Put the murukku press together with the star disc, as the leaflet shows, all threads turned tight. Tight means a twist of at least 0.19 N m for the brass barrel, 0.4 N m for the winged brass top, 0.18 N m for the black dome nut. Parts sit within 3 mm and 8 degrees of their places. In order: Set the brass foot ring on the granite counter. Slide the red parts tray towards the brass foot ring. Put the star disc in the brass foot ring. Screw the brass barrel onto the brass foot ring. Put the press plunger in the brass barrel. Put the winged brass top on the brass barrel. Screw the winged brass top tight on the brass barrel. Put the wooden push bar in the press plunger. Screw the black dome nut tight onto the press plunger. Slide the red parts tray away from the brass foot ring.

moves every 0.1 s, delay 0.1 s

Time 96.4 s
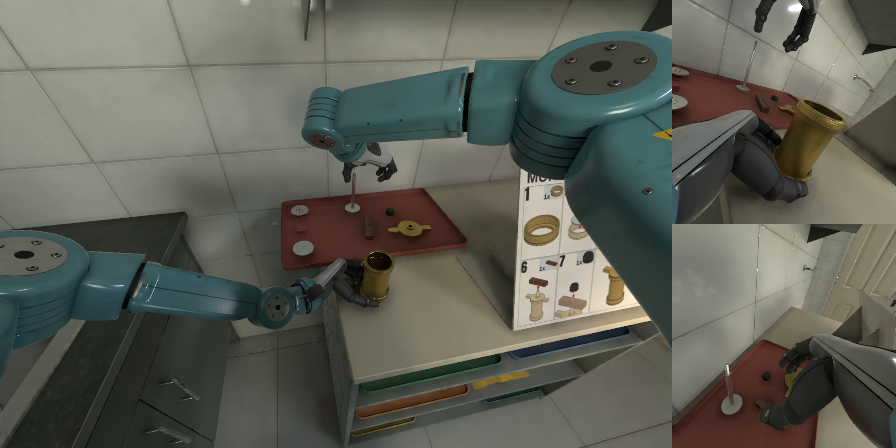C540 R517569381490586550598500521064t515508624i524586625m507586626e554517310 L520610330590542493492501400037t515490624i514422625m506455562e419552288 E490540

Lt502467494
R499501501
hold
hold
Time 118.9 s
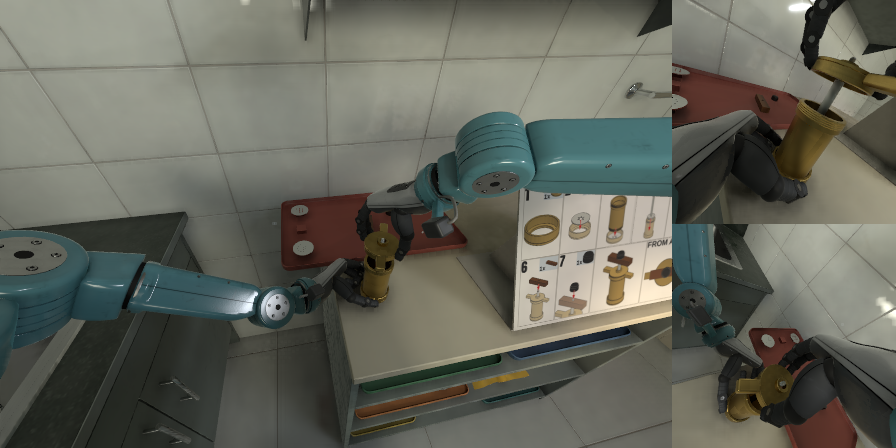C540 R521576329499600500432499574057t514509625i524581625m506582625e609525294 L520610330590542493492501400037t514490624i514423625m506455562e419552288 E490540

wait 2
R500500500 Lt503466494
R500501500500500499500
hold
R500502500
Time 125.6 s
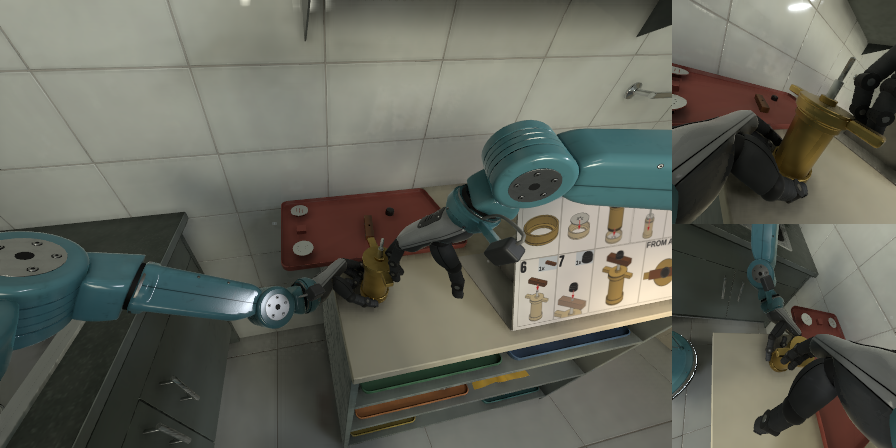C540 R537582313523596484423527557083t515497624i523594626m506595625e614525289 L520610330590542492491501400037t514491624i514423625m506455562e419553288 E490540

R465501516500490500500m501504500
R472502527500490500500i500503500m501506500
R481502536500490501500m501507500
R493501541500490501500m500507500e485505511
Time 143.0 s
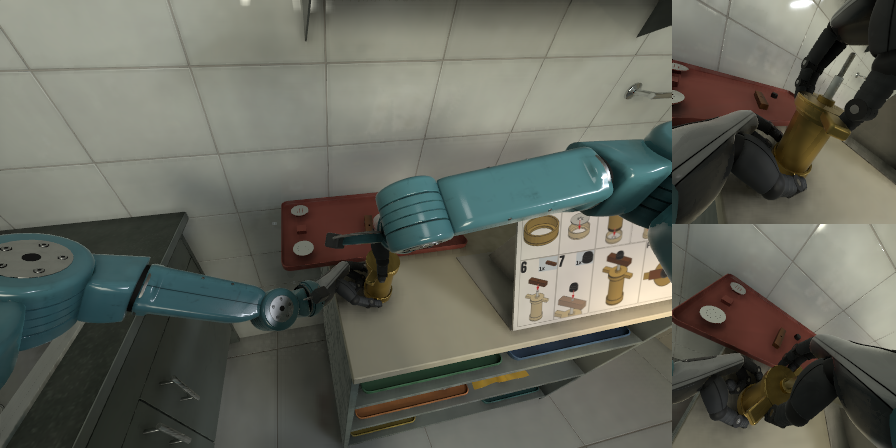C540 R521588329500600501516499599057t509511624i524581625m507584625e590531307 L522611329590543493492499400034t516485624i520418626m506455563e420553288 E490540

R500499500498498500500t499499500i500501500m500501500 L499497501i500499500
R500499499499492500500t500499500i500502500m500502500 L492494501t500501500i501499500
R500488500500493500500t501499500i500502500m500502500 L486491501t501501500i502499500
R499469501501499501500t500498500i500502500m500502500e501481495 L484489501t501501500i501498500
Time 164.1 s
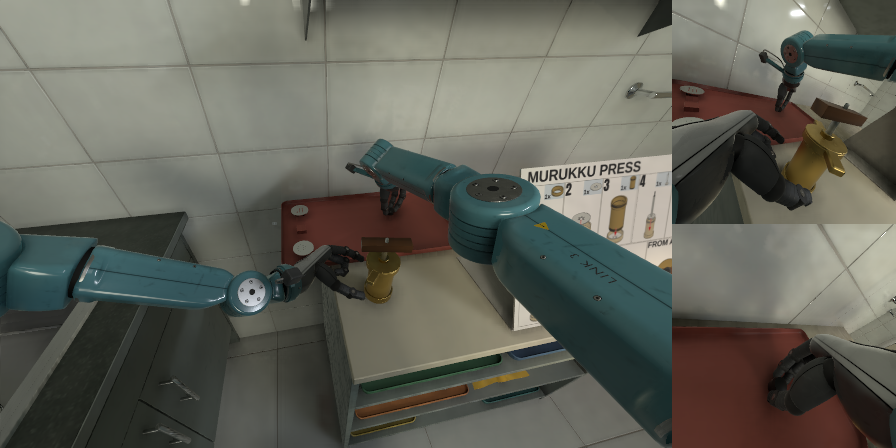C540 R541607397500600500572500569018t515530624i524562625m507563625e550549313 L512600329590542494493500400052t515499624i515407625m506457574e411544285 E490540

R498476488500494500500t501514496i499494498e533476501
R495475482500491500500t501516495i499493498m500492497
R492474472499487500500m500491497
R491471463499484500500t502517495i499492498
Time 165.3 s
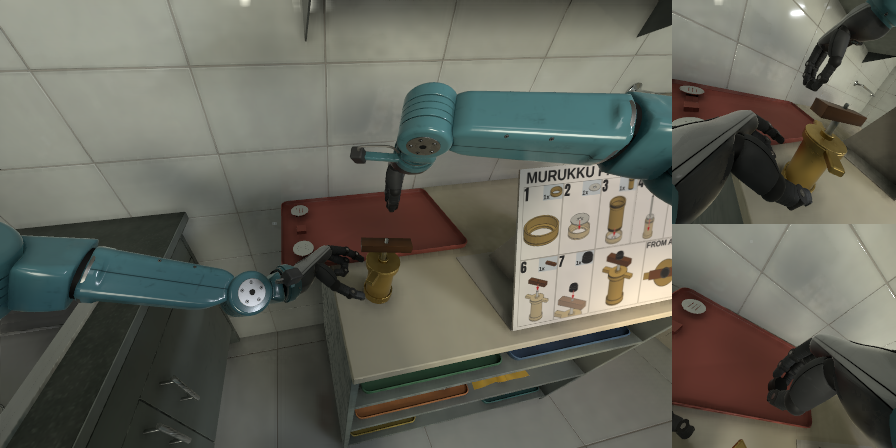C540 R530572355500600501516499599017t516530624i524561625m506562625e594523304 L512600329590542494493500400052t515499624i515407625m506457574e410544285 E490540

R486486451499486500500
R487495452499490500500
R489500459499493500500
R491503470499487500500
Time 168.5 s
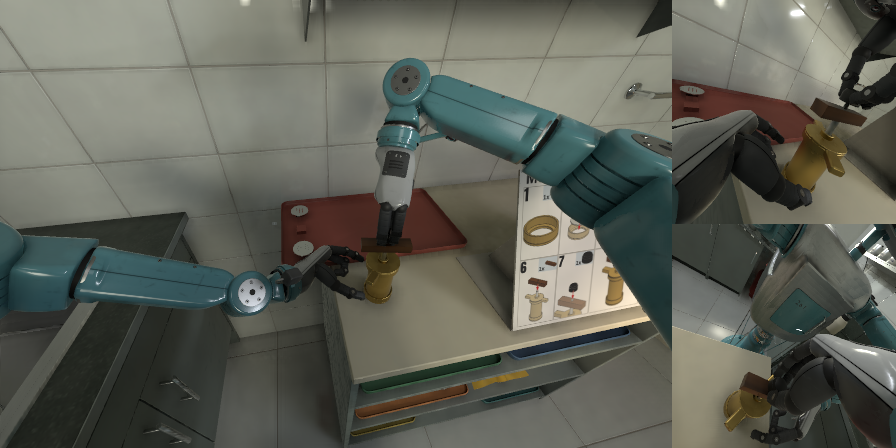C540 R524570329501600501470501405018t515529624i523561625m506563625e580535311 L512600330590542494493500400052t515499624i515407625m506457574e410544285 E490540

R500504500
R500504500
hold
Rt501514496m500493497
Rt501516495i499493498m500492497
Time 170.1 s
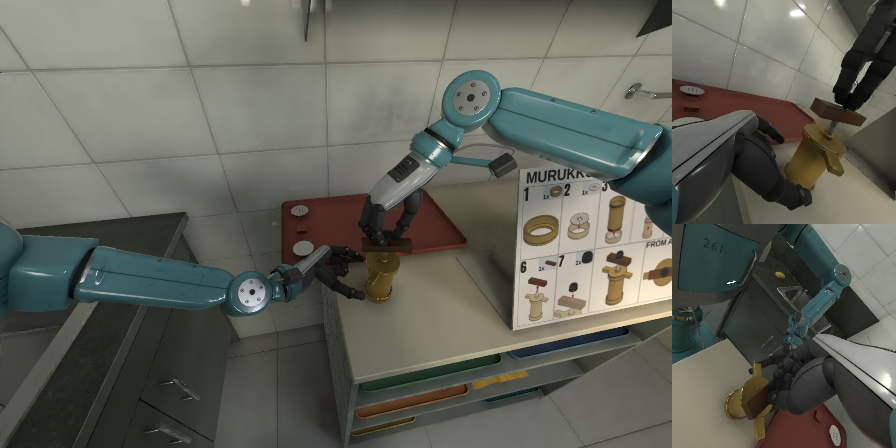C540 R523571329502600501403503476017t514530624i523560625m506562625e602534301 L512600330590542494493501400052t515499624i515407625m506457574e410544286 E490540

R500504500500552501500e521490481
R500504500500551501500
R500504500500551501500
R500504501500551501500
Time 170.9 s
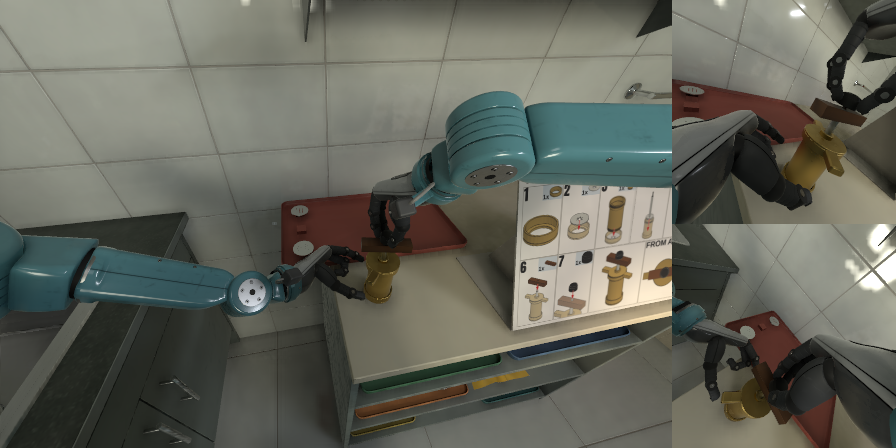C540 R523571329500600498461502592017t514530624i523560625m506562625e605524297 L512600330590542494493501400052t515499624i515407625m506457574e410544286 E490540

R500504500500558499500e449482522
R500505500500558499500e444474515
R500505500500558499500e443462504
R501504500500558499500e443457495
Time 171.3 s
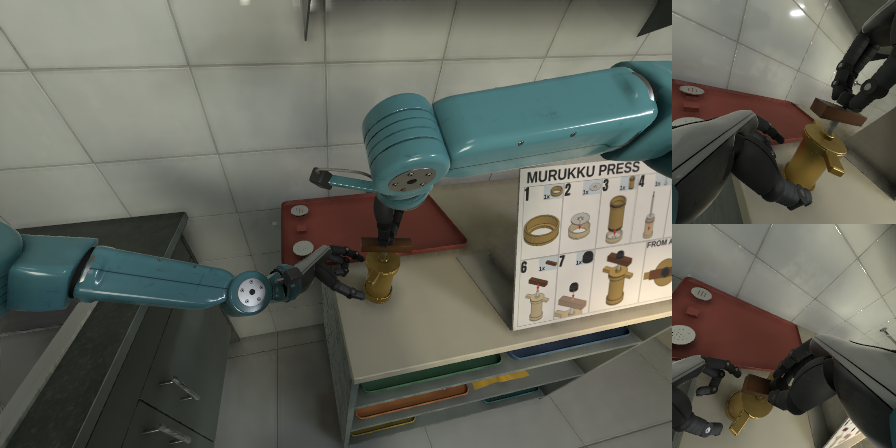C540 R523571329499600499551502586017t514530624i524560625m506562625e585515305 L512600329590542494493501400052t515499624i515407625m506457574e410544286 E490540

R502504500500558499500t504517495m499491497e446464491
R501504500500559499500e453478493
R501504500500559500500e459490496
R500504500500551500500e472500500
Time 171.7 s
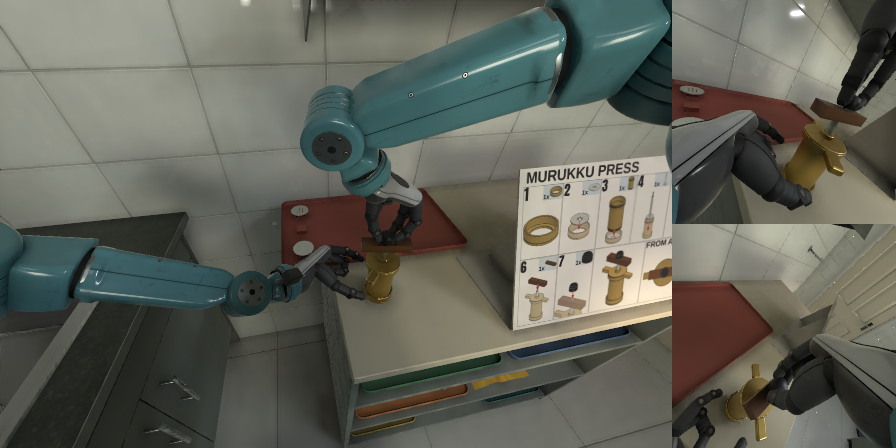C540 R523571330499600500598501520017t516530624i524561625m506562625e564501302 L512600330590542494493501400052t515499624i515407625m506457574e410544286 E490540

R500504500500530500500
R500504500499511500500
hold
hold
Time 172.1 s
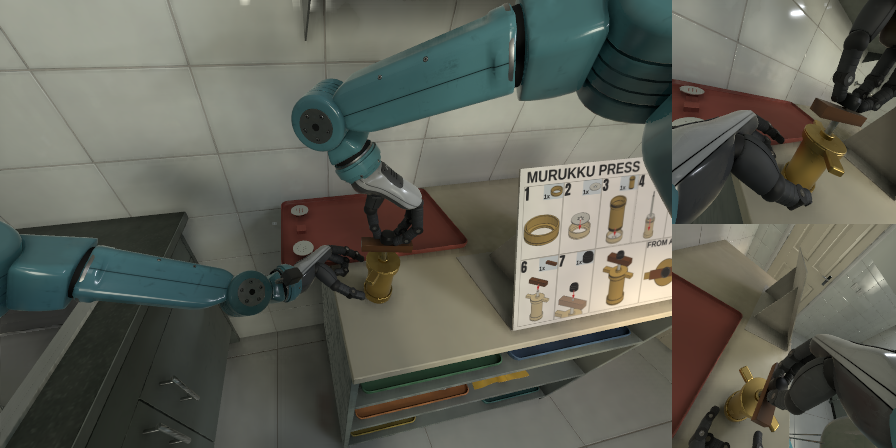C540 R523571330499600500599501483017t516530624i524561625m506562625e557500302 L512600329590542494493501400052t515499624i515407625m506457574e410544286 E490540

R499501500
R499498500500496500500
R499498500500477500500
R500499500500456500500t501515495i499494498m500493497
R500499500500445500500t500513496i499495498m500494498e525487491
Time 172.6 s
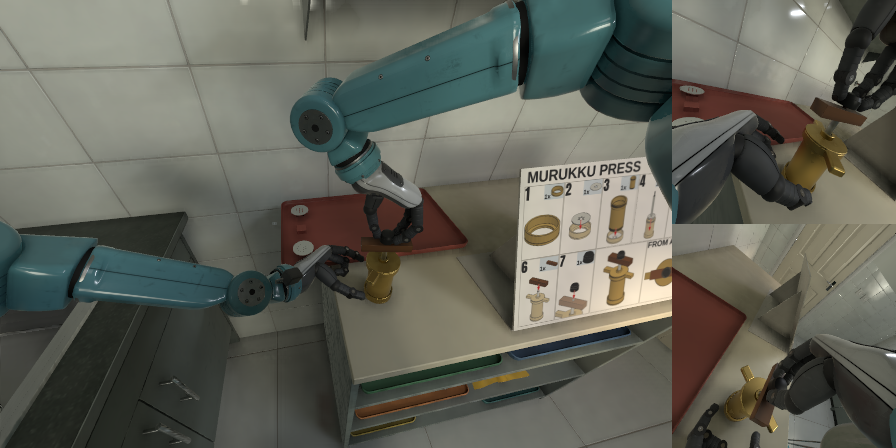C540 R523571329499600500600501496017t517530624i524561625m506562625e558499301 L512600329590542494493500400052t515499624i515407625m506457574e410544285 E490540

R499499500500443500500t500515496i499494498
R499500499500443500500t500516495i499492498m500492497
R499500499500443500500t500517494e546501491
R500500500500443501500
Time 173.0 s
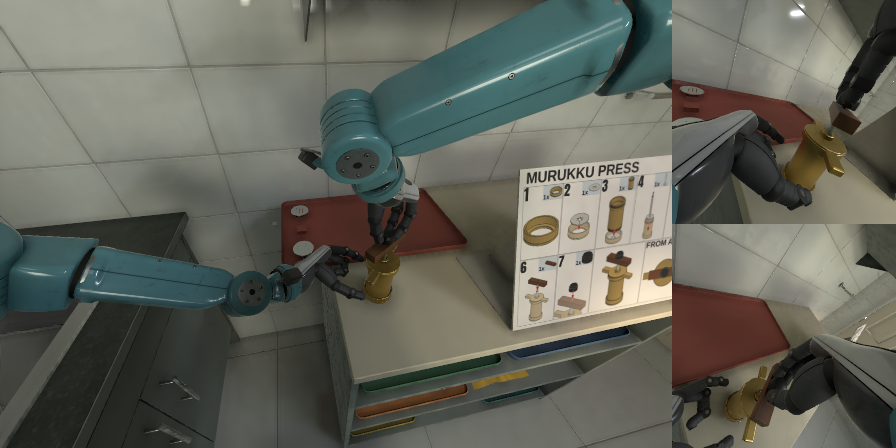C540 R523571329500600499571501570017t516530624i524561625m506562625e571496298 L512600330590542494493501400052t515499624i515407625m506457574e410544286 E490540

R500500499499443500500e555514489
R500500499499443500500
R500500499499444500500e553523485
R501500500500447501500
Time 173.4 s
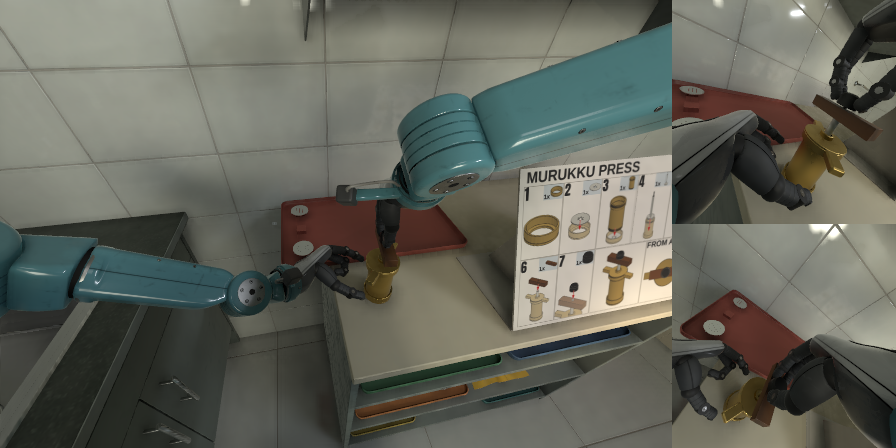C540 R523571329501600499496501600017t516530624i524561625m506562625e593501294 L512600329590542494493501400052t515499624i515407625m506457574e410544285 E490540

R501500500500451501500
R501500500499454500500
R501500500499455500500
R501500501499455500500e509531507
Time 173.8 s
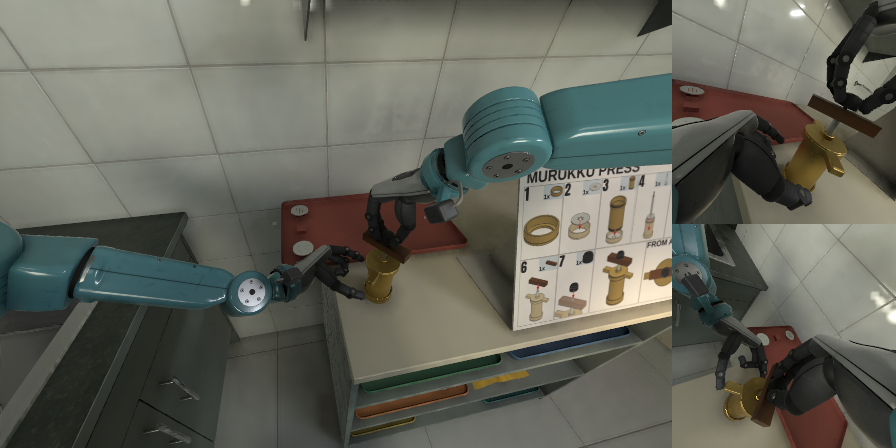C540 R523571328502600500431501572017t516530624i524561625m506562625e608512289 L512600329590542494493501400052t515499624i515407625m506457574e410544285 E490540

R501500501499453500500e502541516
R501500500499451500500e494540519
R501500500500448500500
R500500500500445500500
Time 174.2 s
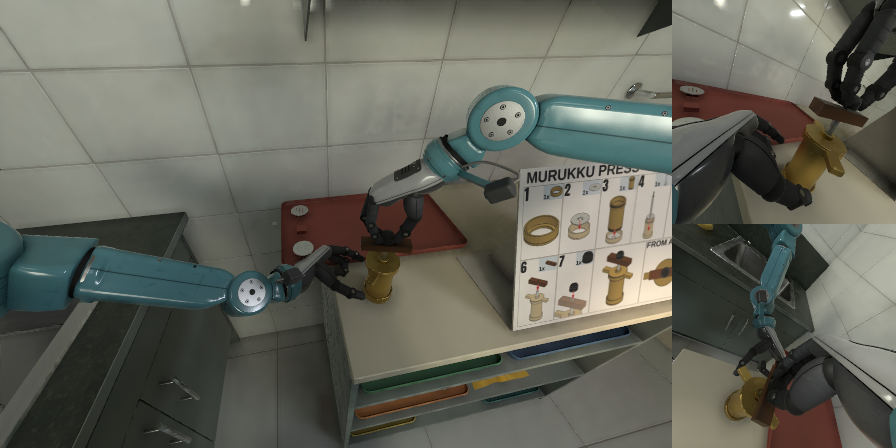C540 R523571329502600500401502513017t516530624i524561625m506562625e609526294 L512600329590542494493500400052t515499624i515407625m506457574e410544285 E490540

R500500500500443500500
R500500501500442500500e456505527
R500500501500442499500e453498523
R500500500501443499500
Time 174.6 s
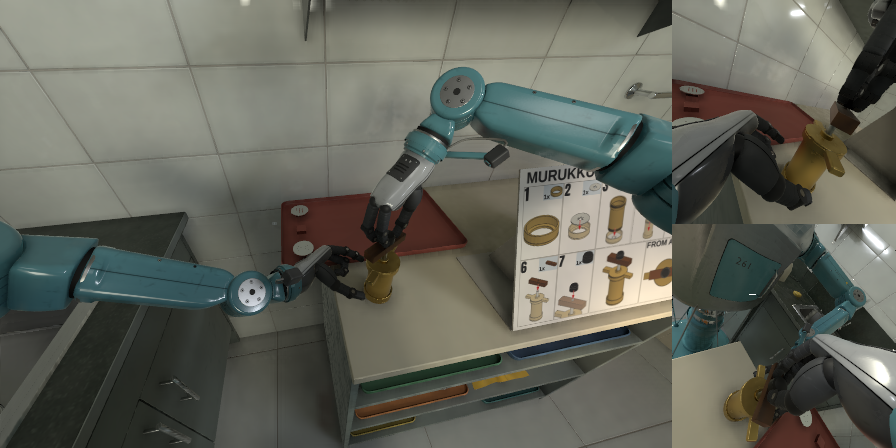C540 R523571329500600500422500437017t516530624i524561625m506562625e595532304 L512600329590542494493500400052t515499624i515407625m506457574e410544285 E490540

R500503500501459499500e464497513
R500506500501482498500
R501506501501512498500
R501505501501538498500
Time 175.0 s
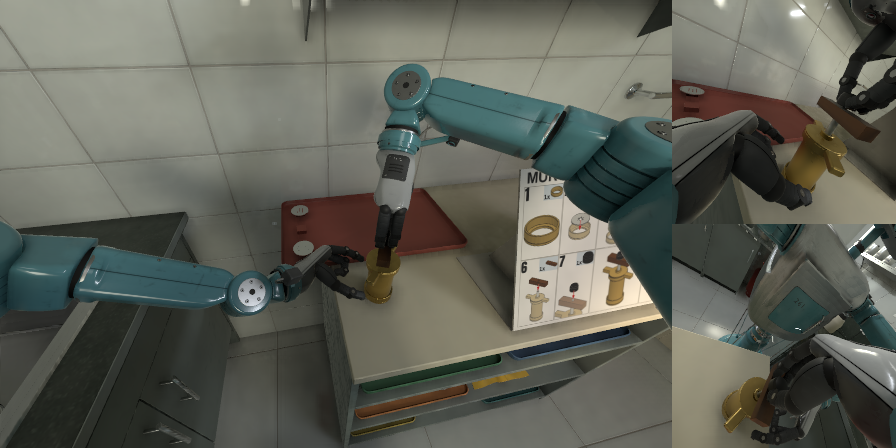C540 R523571329499600500468500405017t516530624i524561625m506562625e582531310 L512600329590542494493501400052t515499624i515407625m506457574e411544285 E490540

R501505501501553499500
R501505500501558499500
R500505500500559499500e546497473
R500505500500559500500e540492472
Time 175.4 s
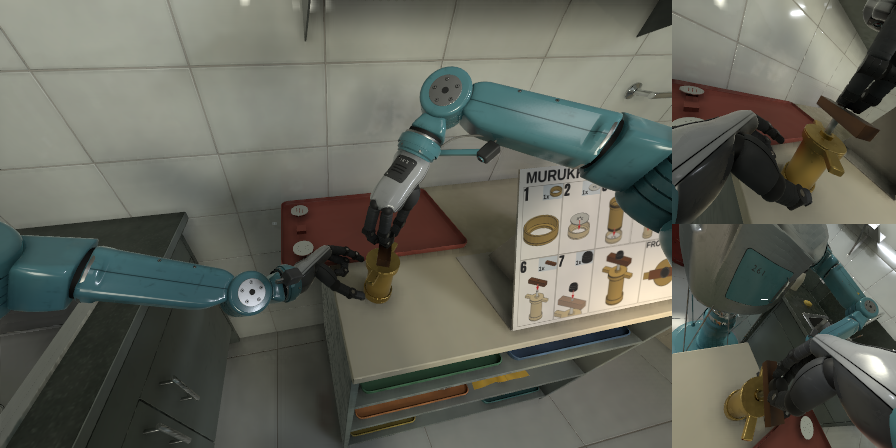C540 R523571329501600501418502443017t515530624i524560625m506562625e597532304 L512600330590542494493501400052t515499624i515407625m506457574e410544286 E490540

R500504501500556500500e532488474
R500504500500552501500
R500505500500550500500
R500505500500549500500
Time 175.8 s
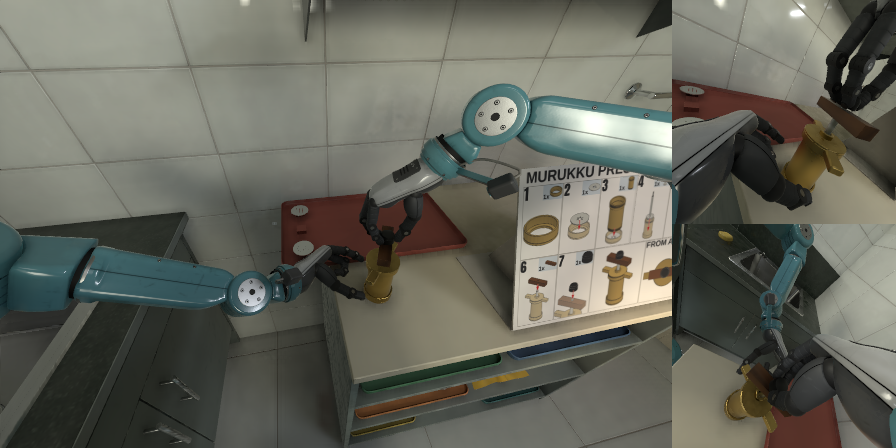C540 R523571329502600500402502519017t515530624i524560625m506562625e610527294 L512600330590542494493501400052t515499624i515407625m506457574e410544286 E490540

R500505500500549500500
R500505500500550500500e488483505
R500505500501552500500e478479511
R500505500501554500500e466478517
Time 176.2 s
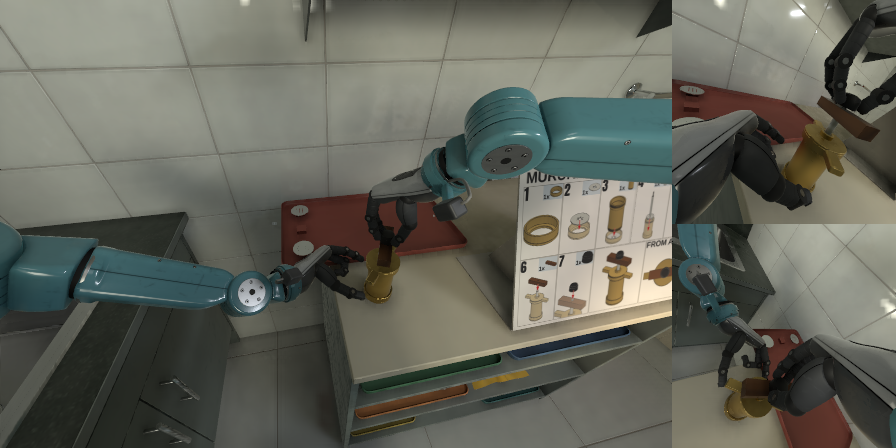C540 R523572329501600498437502578016t515530624i524560625m506562625e609522293 L512600330590542494493501400052t515499624i515407625m506457574e410544286 E490540

R500505501500556500500e458480521
R500504500500558500500e450479521
R500504500500558500500e445478517
R500504500501558499500e445483514
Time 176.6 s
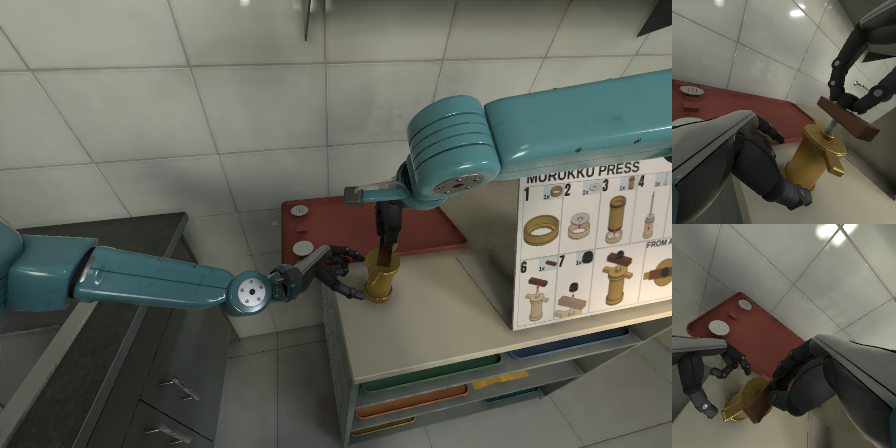C540 R523571329499600498512502599016t514530624i524560625m506562625e593512300 L512600329590542494493501400052t515499624i515407625m506457574e410544286 E490540

R501505500500558499500e445481507
R501505500500558499500t503517495i498493497e447475498
R501504500501559499500e451480496
R501504500501559499500e460491498
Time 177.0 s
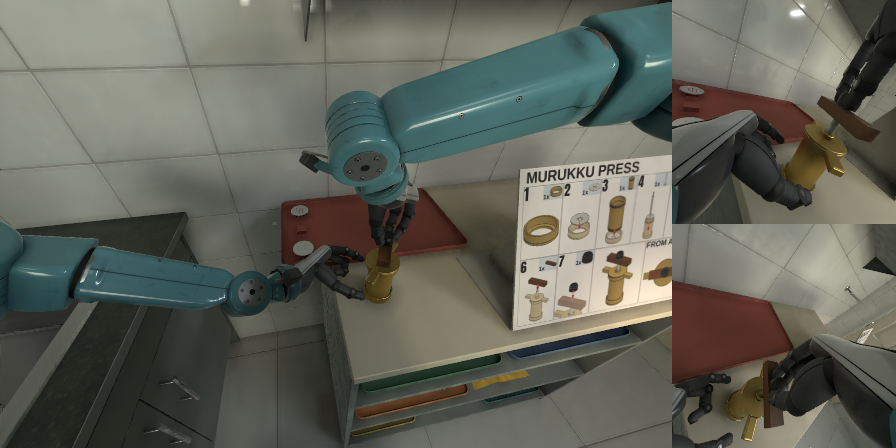C540 R523572329499600499581502558016t514530624i524560625m506562625e571503303 L512600330590542494493501400052t515499624i515407625m506457574e410544286 E490540

R501504501501557500500e470500501
R501504501501541500500
R501504501501520500500
hold
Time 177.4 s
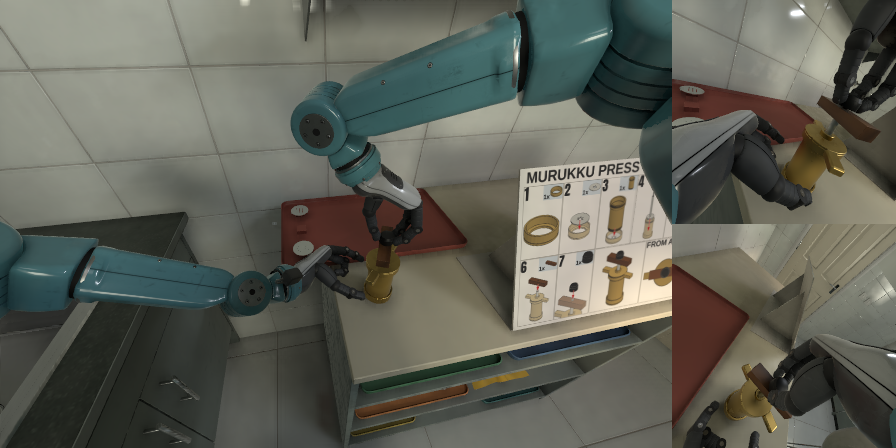C540 R523572329499600500599501488017t515530624i523560624m506562625e558502303 L512600329590542494493500400052t515499624i515407625m506457574e410544286 E490540

hold
hold
R500501501
R500498501501496500500
R500498501501477500500
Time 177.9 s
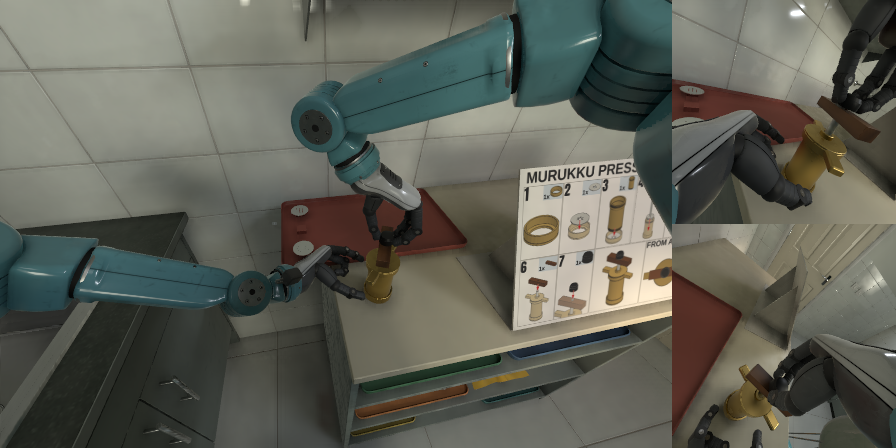C540 R523571329499600500599501483017t515530624i523560624m506562625e558502303 L512600329590542494493501400052t515499624i515407625m506457574e410544286 E490540

R500499501501456500500t502514496i499494498m500493497
R500499500501445500500t502516496i499493498m500492497
R500499500500443500500t501517495e532490491
R500499500500443500500
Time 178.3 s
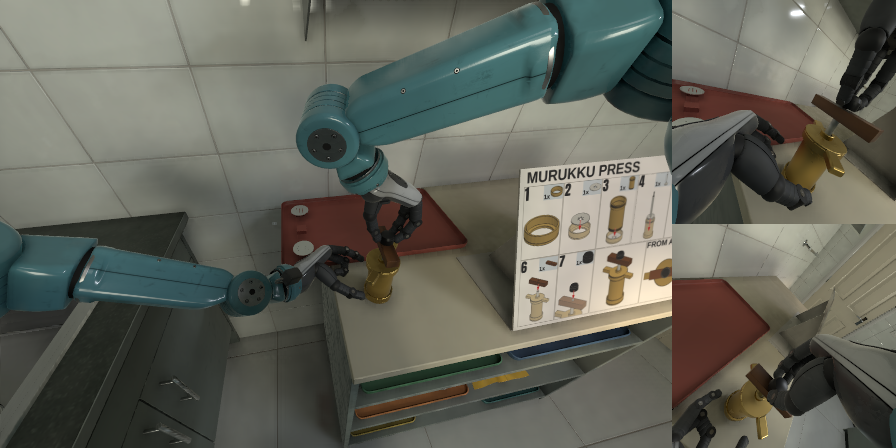C540 R523571329499600500594501535017t516530624i523561625m506562625e564499301 L512600329590542494493501400052t515499624i515407625m506457574e410544286 E490540

R500500500500443500500i499492497m500491496
R500500499500443501500e551507489
R500500499499443501500
R500499499499443500500e555519485
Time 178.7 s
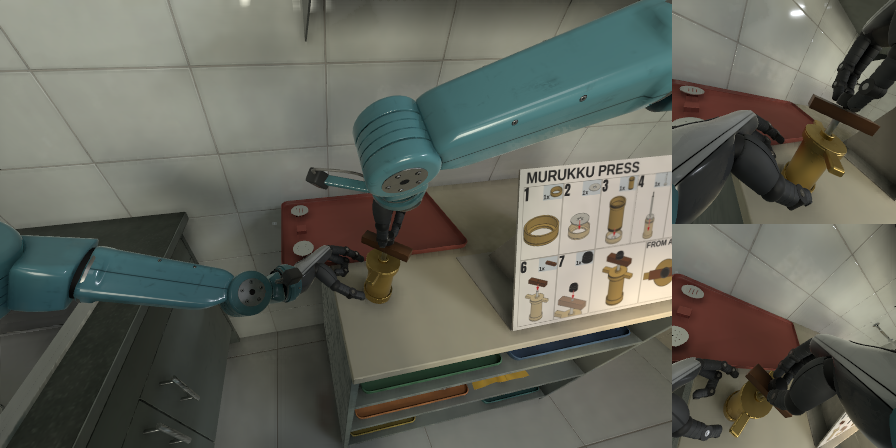C540 R523571329500600499537501593017t516530624i524561625m506562625e582499297 L512600329590542494493500400052t515499624i515407625m506457574e410544285 E490540

R501500500500444500500
R501500500500447500500
R501500500499451501500e534524488
R500500500499453501500
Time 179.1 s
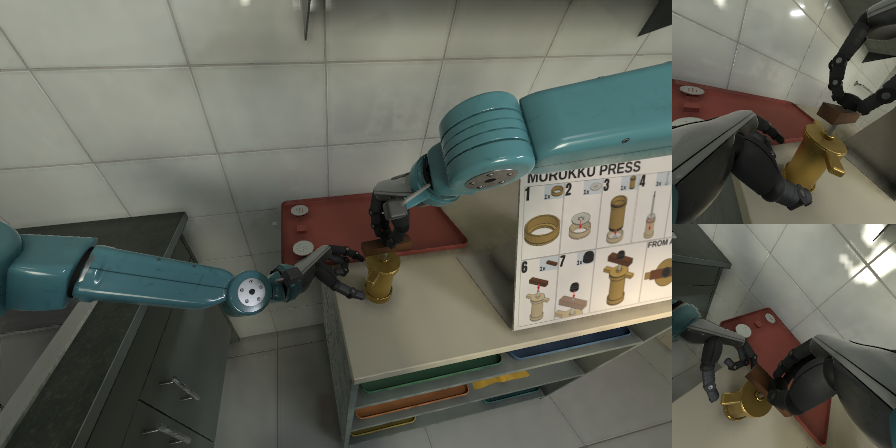C540 R523571329502600499458501591017t516530624i524561624m506562625e603508291 L512599329590542494493501400052t515499624i515407625m506457574e410544285 E490540

R500500500499455501500
R501500501500456500500e507528506
R501500501500454500500e502538514
R501500500500451500500
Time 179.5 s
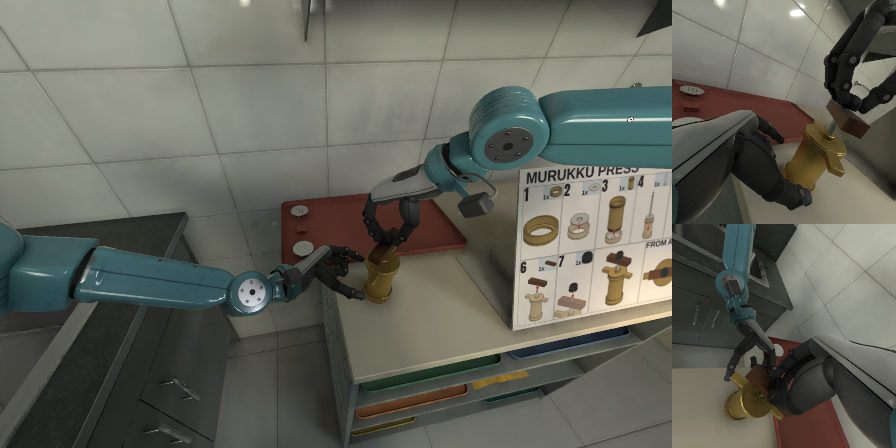C540 R523571329501600499415502553017t516530624i524561624m506562625e610518290 L512600330590542494493501400052t515499624i515407625m506457574e410544286 E490540

R501500500500447500500
R500500500500444500500
R500500500499443500500
R501500500500442499500
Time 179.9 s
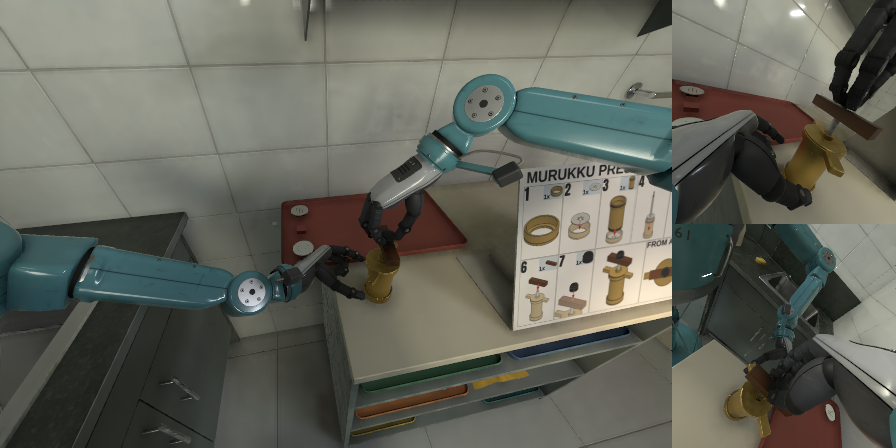C540 R523571329501600501403501474017t516530624i524561624m506562625e604529299 L512600329590542494493501400052t515499624i515407625m506457574e410544286 E490540

R500500500500442499500e451502525
R500500501500443499500
R500503501500459499500
R500506500
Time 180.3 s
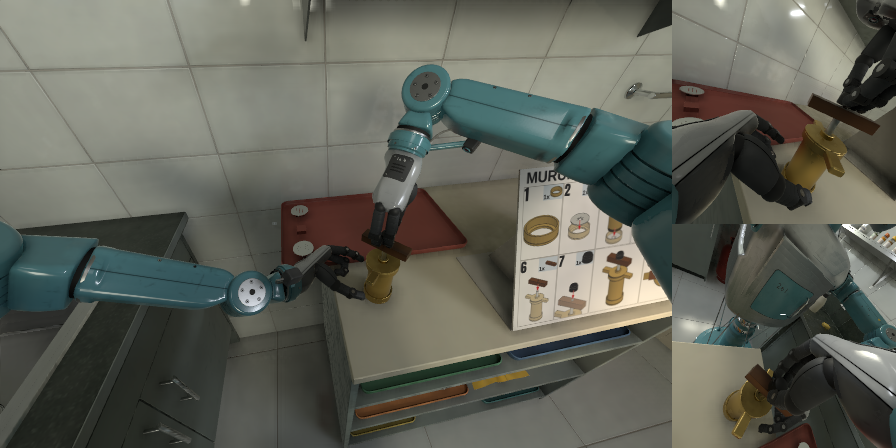C540 R523571329500600501445500416017t516530624i524561624m506562625e585532309 L512600329590542494493501400052t515499624i515407625m506457574e410544285 E490540

R501506500501512498500e509497497
R501505500501538498500
R501505500501553498500
R500505500500558499500e547499477
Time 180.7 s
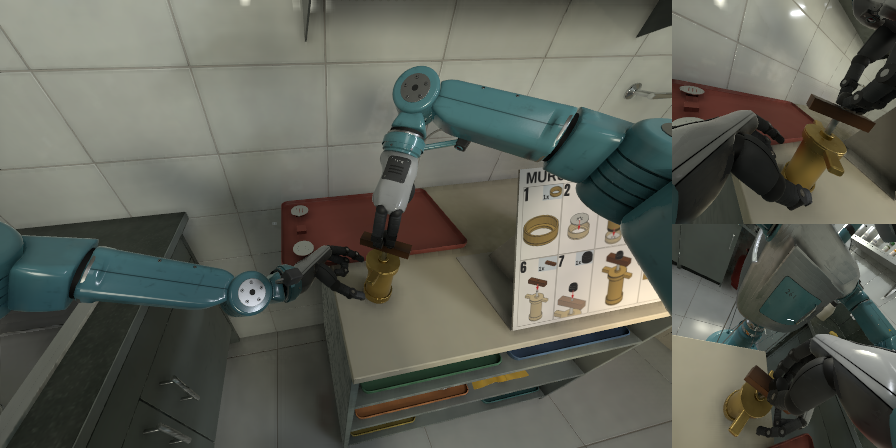C540 R523572329500600501447501415016t516530624i524560624m506562624e587531308 L512600330590542494493501400052t515499624i515407625m506457574e410544286 E490540

R500505501500559500500e545494473
R500505501500559500500e540493472
R500505500500556500500e531491475
R500504500500552500500e522488479
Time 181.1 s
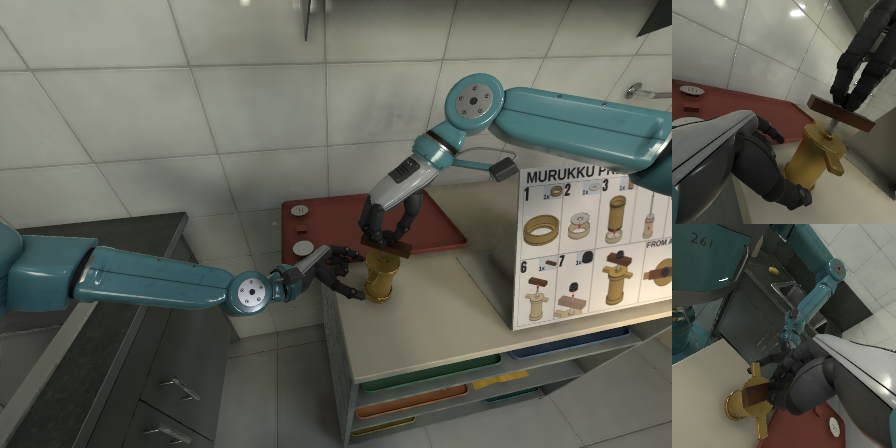C540 R523572329502600501402502482016t515530624i524560624m506562624e605529298 L512600330590542494493501400052t515499624i515407625m506457574e410544286 E490540

R500504500500549501500e513486484
R500505500500547501500e505484490
R500505500500547500500e499486497
R500504500500548500500e489481503
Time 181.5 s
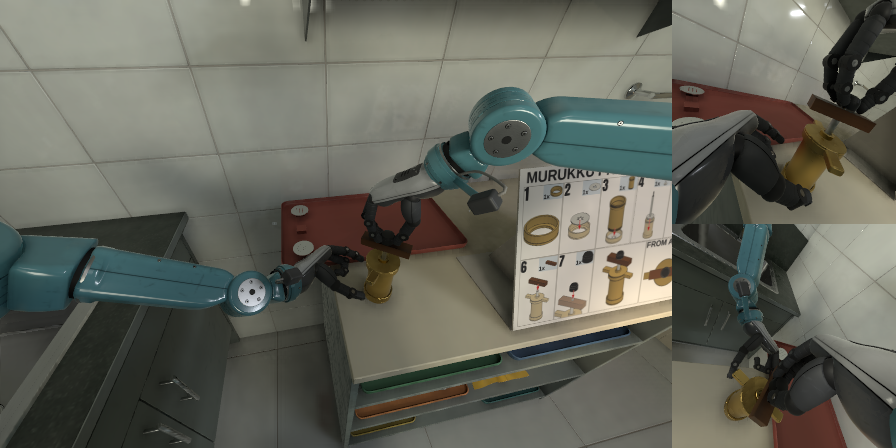C540 R523572329501600499414501551016t515530624i524560624m506562624e611523292 L512600329590542494493500400052t515499624i515407625m506457574e410544286 E490540

R500505500500550500500e479477509
R500505500500552500500i499494499e468477515
R500504501501555500500e458477519
R500504501501557500500e448478520
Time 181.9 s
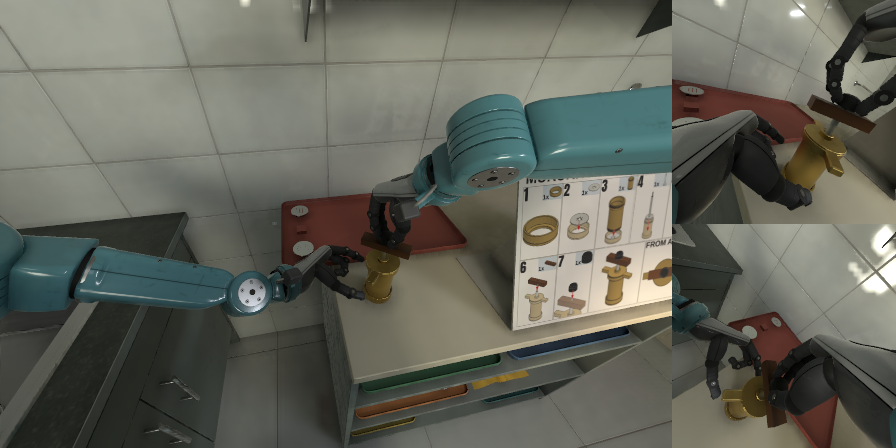C540 R523572329501600498467502595016t515530624i524560624m506562624e603515295 L512600330590542494493501400052t515499624i515407625m506457574e410544286 E490540

R500505501501558499500e445481519
R500505500500559499500e445488517
R501505500500559499500e447491512
R501505500500558499500e449484503
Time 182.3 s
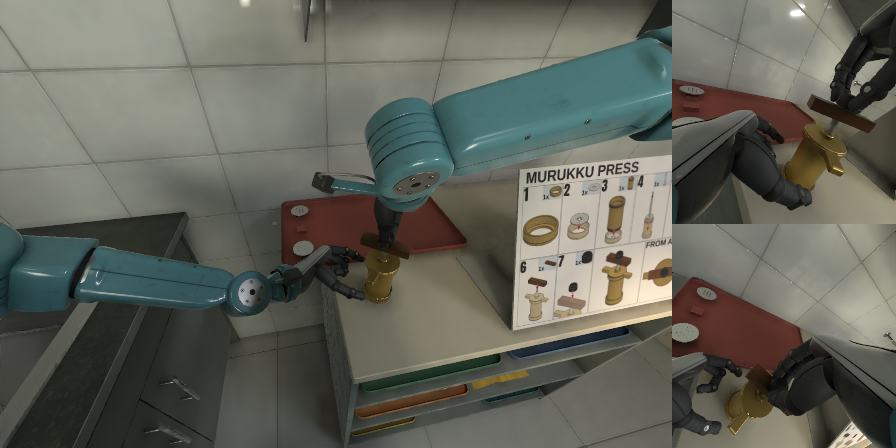C540 R523572330499600498547502588016t515530624i524560625m506562624e582507302 L512600330590542494493501400052t515499624i515407625m506457574e410544286 E490540

R501505500501558499500e452483498
R501504500501558499500e457488497
R501504501501558499500e464496499
R501504501501546500500e477501501
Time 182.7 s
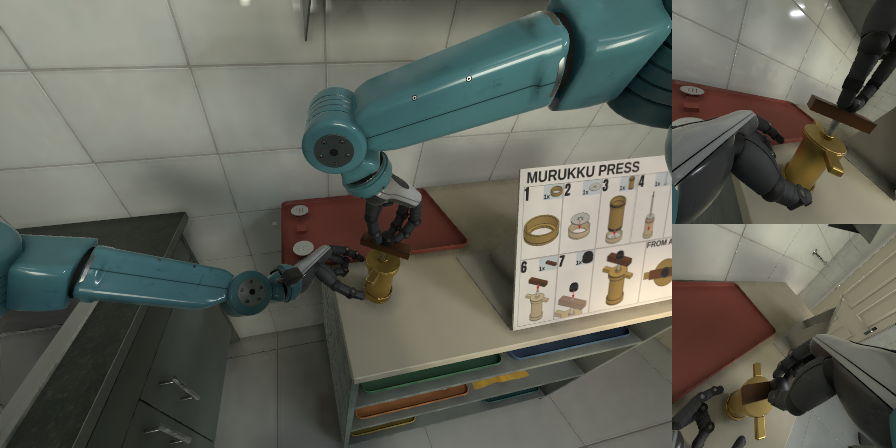C540 R523572329499600499597501525016t515530624i524560625m506562624e563501302 L512600329590542494493501400052t515499624i515407625m506457574e410544286 E490540

R501504501501524500500e490502501
hold
hold
R500504501
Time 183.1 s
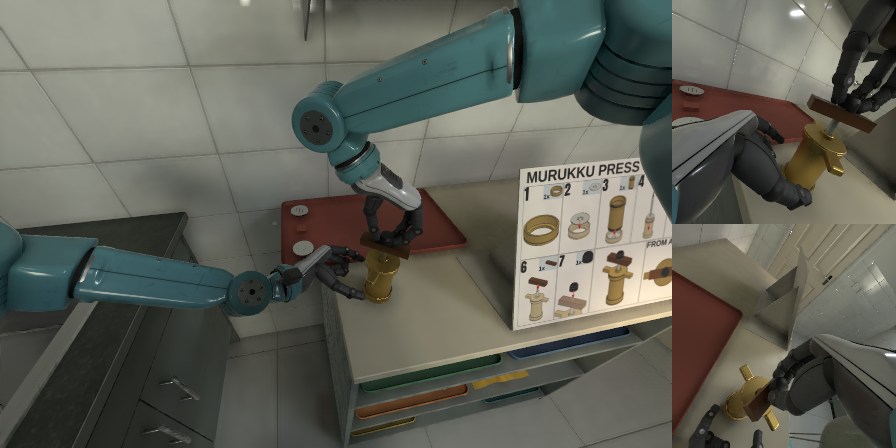C540 R523572329499600500599501483016t515530624i524560625m506562624e557501302 L512600329590542494493501400052t515499624i515407625m506457574e410544286 E490540

hold
R500501501
R500498501500497500500
R501498501501477500500t503517495i498493498m499492498
R501499500501456500500t503514496i499494498m500493498
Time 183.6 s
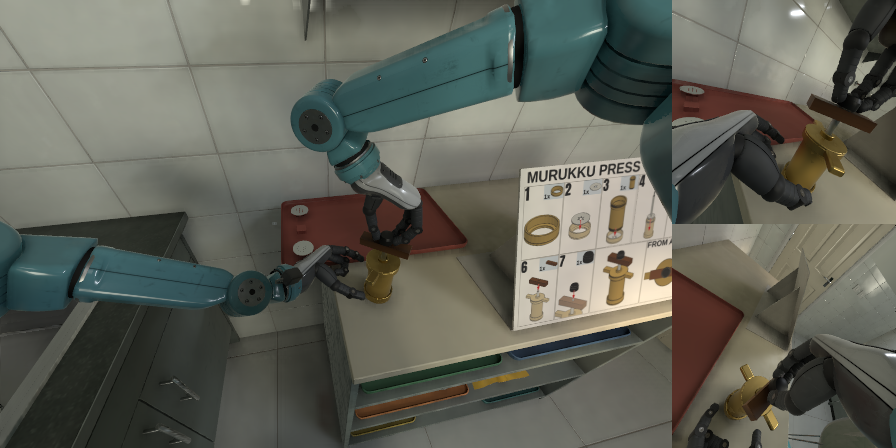C540 R523571329499600499599501488017t515530624i524560625m506563625e557500302 L512600329590542494493500400052t515499624i515407625m506457574e410544285 E490540

R500499500501445500500t502516495m500492497
R499500500500443500500t502517495i499493497m500492497e530490491
R499500500500443500500t501517495
R500499499500443500500
